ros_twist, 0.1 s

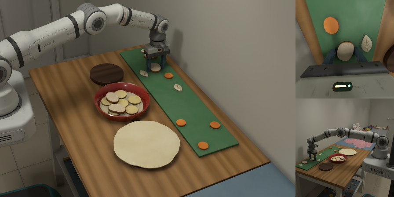R 769 232 24, 0 -1 -100, -100 -9 1, 62. Base. Camera 77 -1245 1125, 32 72 -62, 93 -37 5

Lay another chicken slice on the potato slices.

twist: {linear: {x: 0.000, y: 0.000, z: 0.000}, angular: {x: 0.00, y: 0.00, z: 0.00}}
gripper: {position: 0.057}
cmd_vel: {linear: {x: 0.000, y: 0.000}, angular: {z: 0.00}}
